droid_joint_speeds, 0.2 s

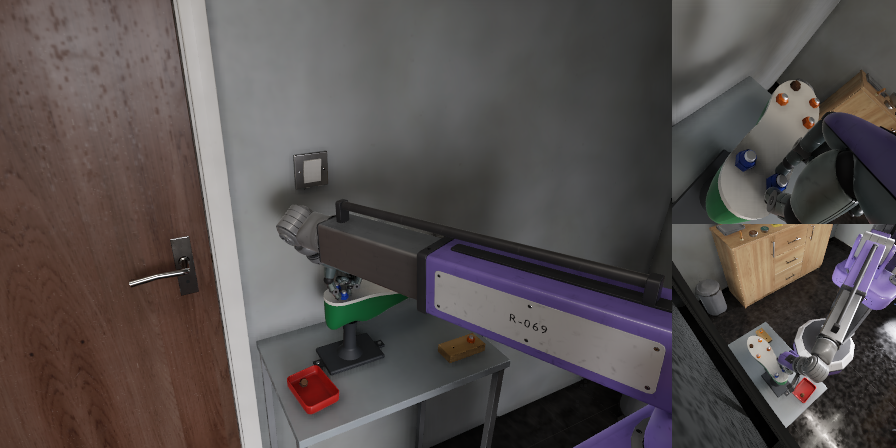R joints -19 86 197 -35 -97 108, 707 118 206, 1 1 -100, 2 -100 -1, 0, tips 16 35 122, 17 63 122, 7 33 70, -8 28 64, -17 31 56. Torso joints 694. Base. Camera -52 488 755, 83 -39 -41, -43 -90 -2

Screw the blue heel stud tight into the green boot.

[0.12, 0.02, 0.175, 0.49, -0.87, 1.40, 1.00, -0.005, -0.023, 0.007, -0.006, 0.016, 0.007, 0.000, 0.000, 0.000, 0.000, 0.000, 0.000, 0.000, 0.000, 0.000, 0.000, 0.000, 0.000, 0.00]
